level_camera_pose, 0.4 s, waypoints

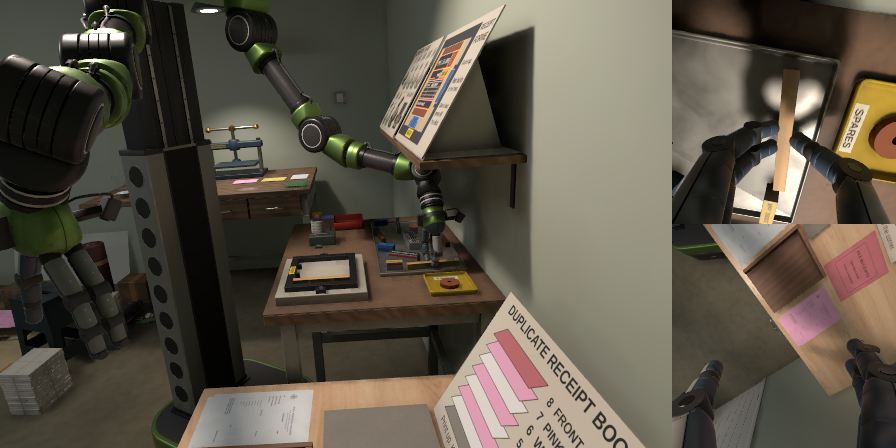R -312 220 424, 0 100 0, 86 0 -50, 126, tips 0 -75 146, 12 74 147, -12 74 147. L 229 447 1091, 0 100 5, 5 5 -100, 10, tips 0 14 145, 12 -13 147, -12 -13 146. Base. Camera 473, -2 29 96, 100 7 0
R422555356500600500586500450126t500500500i500500500m500500500 L557612523500600505505505400010t500500500i500500500m500500500 B500500500

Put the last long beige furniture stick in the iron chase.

L556609524510599499509498400000t500490496i500508497m500509497
